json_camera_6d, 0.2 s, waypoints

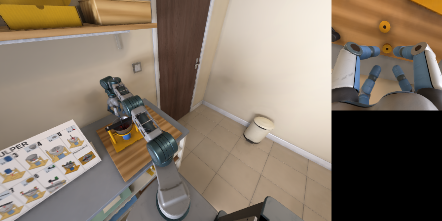R -376 15 891, 0 75 66, -97 15 -17, 45, tips 0 -32 157, 32 0 157, 0 32 157, -32 0 157. Base. Camera 701, 0 -75 -66
{"arm": {"position": [-0.376, 0.015, 0.891], "rotation": [0.225, 0.641, -0.733, -0.974, 0.150, -0.168], "gripper": 0.045, "thumb": [0.000, -0.032, 0.157], "index": [0.032, 0.000, 0.157], "middle": [0.000, 0.032, 0.157], "ring": [-0.032, 0.000, 0.157]}, "base": [0.000, 0.000, 0.000]}

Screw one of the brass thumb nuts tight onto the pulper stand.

{"arm": {"position": [-0.376, 0.015, 0.892], "rotation": [0.224, 0.644, -0.732, -0.975, 0.150, -0.166], "gripper": 0.046, "thumb": [0.000, -0.032, 0.157], "index": [0.032, 0.000, 0.158], "middle": [0.000, 0.033, 0.158], "ring": [-0.032, 0.000, 0.157]}, "base": [0.000, 0.000, 0.000]}
